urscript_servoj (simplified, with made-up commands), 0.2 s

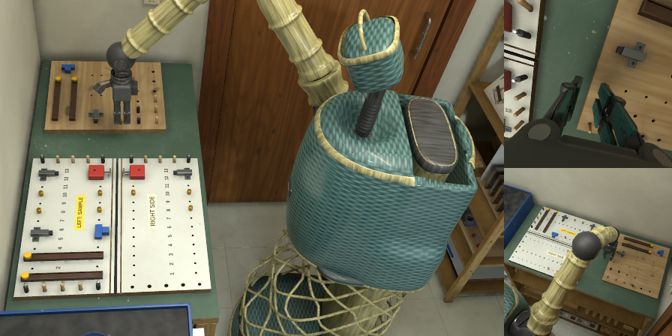R joints 145 11 1 105 -15 -41 -3, 729 -290 91, 0 0 -100, 16 -99 0, 30. Torso joints 578. Base. Camera 479 1203 1472, -9 -69 -72, -99 -1 14
servoj([2.5346, 0.1901, 0.0241, 1.8404, -0.2565, -0.7072, -0.0514])
rq_move(187)
set_torso([0.578])
set_base([0.000, 0.000, 0.0000])

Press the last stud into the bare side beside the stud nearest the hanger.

servoj([2.4943, 0.2158, 0.0063, 1.7833, -0.2698, -0.7153, -0.0797])
set_base([0.000, 0.000, -0.0002])
